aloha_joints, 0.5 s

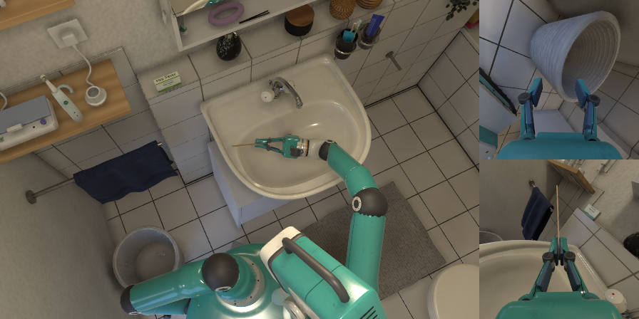R joints -20 65 77 81 70 10, 499 230 936, -22 97 -3, 78 20 59, 1. L joints 121 95 104 -34 -68 70, -44 415 365, 14 53 -84, 21 81 54, 60. Torso joints 447. Camera -1 115 2135, 33 12 -94, 35 -94 0
[2.110, 1.666, 1.820, -0.596, -1.192, 1.222, 0.62, -0.352, 1.129, 1.342, 1.417, 1.218, 0.167, 0.01, 0.447]

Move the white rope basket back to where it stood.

[1.980, 1.422, 1.913, -0.520, -1.082, 1.341, 0.62, -0.352, 1.129, 1.342, 1.417, 1.218, 0.167, 0.00, 0.447]
